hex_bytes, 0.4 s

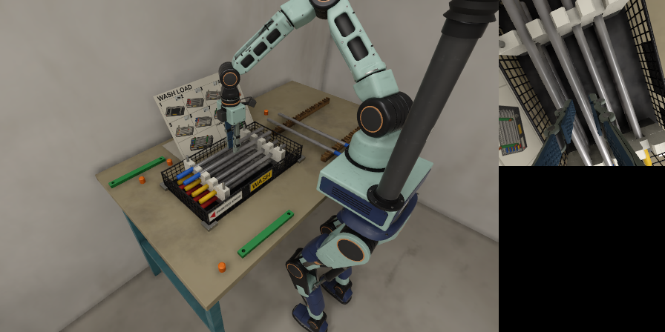R -70 629 854, 0 100 0, 61 0 -79, 27. Base. Camera 752, -1 65 76, 100 1 0

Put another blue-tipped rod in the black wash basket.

BA184D68F7F8800B88CCF800800800
